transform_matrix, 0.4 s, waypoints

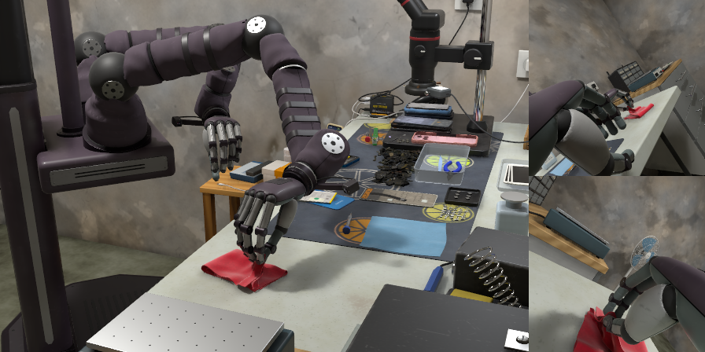R 193 -791 41, -48 -31 -82, -73 -37 57, 0, tips 15 35 140, 21 47 142, 4 46 141, -13 42 136, -28 45 121. L 225 -434 75, -17 -65 -74, 9 74 -67, 30, tips 15 -20 140, 21 -65 141, 4 -65 141, -13 -65 136, -27 -68 121. Camera -153 -1778 564, 32 88 -34, 94 -35 -3
right matrix: 0.480 -0.734 -0.480 0.193 -0.876 -0.372 -0.307 -0.791 0.047 0.568 -0.822 0.041; gripper: 0.000; thumb: 0.015 0.035 0.140; index: 0.021 0.047 0.142; middle: 0.004 0.046 0.141; ring: -0.013 0.042 0.136; little: -0.028 0.045 0.121
left matrix: -0.982 0.087 -0.167 0.225 0.176 0.738 -0.651 -0.434 0.067 -0.669 -0.740 0.075; gripper: 0.030; thumb: 0.015 -0.020 0.140; index: 0.021 -0.065 0.141; middle: 0.004 -0.065 0.141; ring: -0.013 -0.065 0.136; little: -0.027 -0.068 0.121

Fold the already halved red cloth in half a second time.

right matrix: 0.482 -0.714 -0.507 0.203 -0.875 -0.372 -0.309 -0.788 0.032 0.593 -0.804 0.031; thumb: 0.017 0.055 0.134; index: 0.019 0.035 0.136; middle: 0.005 0.039 0.138
left matrix: -0.982 0.087 -0.167 0.225 0.177 0.738 -0.651 -0.434 0.067 -0.669 -0.740 0.075; thumb: 0.015 -0.021 0.140
